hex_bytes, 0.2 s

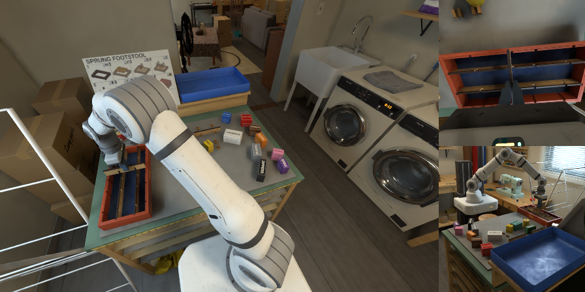R -399 599 435, 0 100 0, 28 1 -96, 4. Base. Camera 715, 0 73 68, 100 0 0

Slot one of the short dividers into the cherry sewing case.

7B883185A800800800FFF800800800
